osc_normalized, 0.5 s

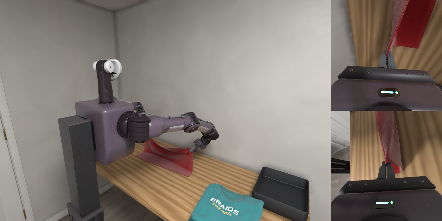R 629 -140 180, -26 65 -72, 93 -3 -37, 3. L 623 359 184, 26 0 -97, -96 -9 -26, 3. Base. Camera -375 -772 779, 73 64 -24, 66 -75 0

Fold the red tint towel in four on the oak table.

[-0.033, -0.021, -0.009, -0.009, 0.030, 0.025, 1.00, -0.092, -0.006, -0.010, 0.006, -0.020, 0.013, 1.00, 0.000, 0.000, 0.000]
